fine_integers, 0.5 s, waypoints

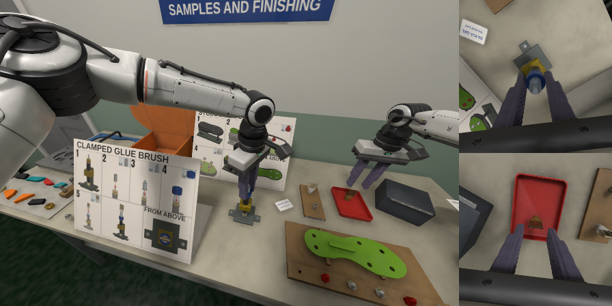R 588 -400 94, 0 0 -100, 12 99 0, 38. L 468 -3 138, 0 0 -100, -84 54 0, 30. Base. Camera 156 11 511, 80 10 -60, 13 -99 0
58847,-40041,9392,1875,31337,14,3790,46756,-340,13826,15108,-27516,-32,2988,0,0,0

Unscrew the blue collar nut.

58852,-40065,9332,1886,31359,27,3789,46754,-415,13804,20359,-23897,-11,4488,-7,-3,0
